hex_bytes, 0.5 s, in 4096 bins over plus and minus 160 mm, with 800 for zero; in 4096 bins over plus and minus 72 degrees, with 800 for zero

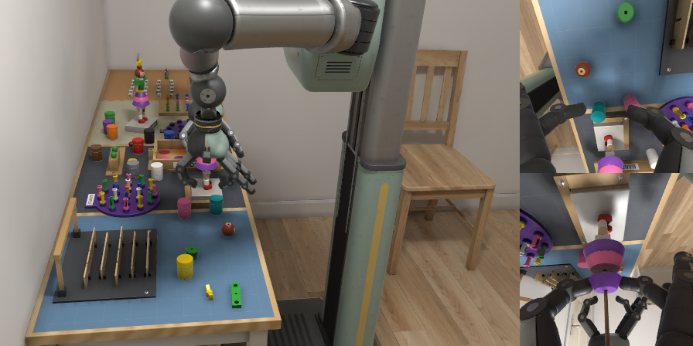R -107 600 1311, 9 81 -58, 99 0 15, 29, tips 0 -25 129, 23 90 140, 0 22 130, -23 84 142. L -90 610 1144, 1 100 0, -100 1 2, 48, tips 0 34 129, 23 -101 130, 0 -32 130, -23 -102 129. Base. Camera 723, 2 44 90, 100 -5 0

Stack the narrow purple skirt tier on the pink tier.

8177FA82E800800800E3C8007E480E8007DD80E8008298118007D081B8058028028008008009DD800800800800800800800800800800800800800800800
